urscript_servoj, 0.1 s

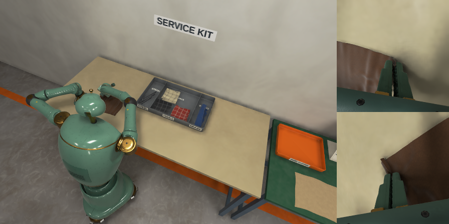R joints 121 -19 -107 61 104 -51 -73, 584 260 19, 36 50 -79, -2 -84 -54, 2. L joints 112 84 -85 136 130 -93 79, 412 278 22, 10 -30 -95, 3 95 -30, 5. Torso joints 149. Base. Camera -350 -621 1287, 60 17 -78, 36 -93 7
servoj([2.1036, -0.3368, -1.8705, 1.0613, 1.8224, -0.8849, -1.2733]) # right
rq_move(250) # right
servoj([1.9522, 1.4735, -1.4884, 2.3780, 2.2702, -1.6247, 1.3728]) # left
rq_move(243) # left
set_torso([0.149])
set_base([0.000, 0.000, 0.0000])

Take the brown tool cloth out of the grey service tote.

servoj([2.0849, -0.3414, -1.8723, 1.0478, 1.8096, -0.8640, -1.2806]) # right
rq_move(215) # right
servoj([1.9447, 1.4788, -1.4914, 2.3671, 2.2675, -1.6217, 1.3561]) # left
rq_move(235) # left
set_base([0.000, 0.000, 0.0003])
